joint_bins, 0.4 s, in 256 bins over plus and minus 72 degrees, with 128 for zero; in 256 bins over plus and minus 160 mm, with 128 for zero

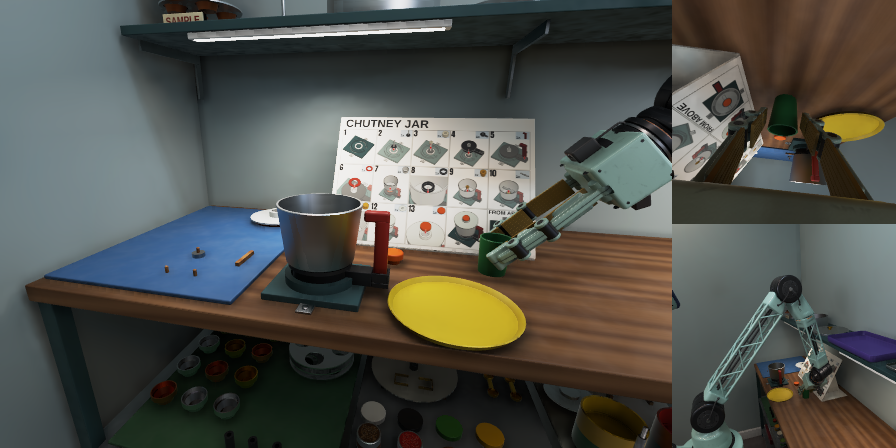R joints 64 34 129 76 46 24, 501 -437 51, 64 26 -72, -38 93 0, 68. Torso joints 31. Camera 416 180 266, 55 -78 -30, -81 -58 1

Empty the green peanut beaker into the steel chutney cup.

128 129 128 129 128 127 98 128
